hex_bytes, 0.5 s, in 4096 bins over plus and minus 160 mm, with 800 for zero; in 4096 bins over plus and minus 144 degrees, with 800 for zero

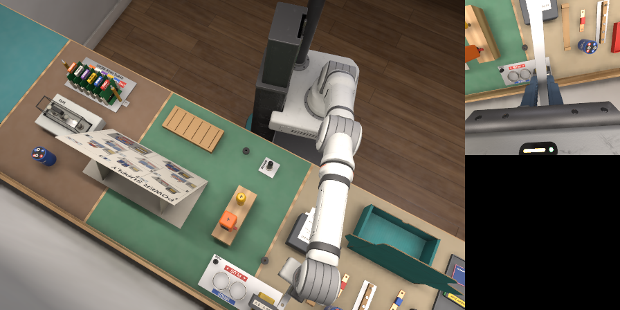R 160 934 -21, 0 100 -1, 82 -1 -58, 15. Base. Camera 2080, 0 95 31, 100 0 0

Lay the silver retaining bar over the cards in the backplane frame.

7F37EC8018017FF807FFF2D988075C
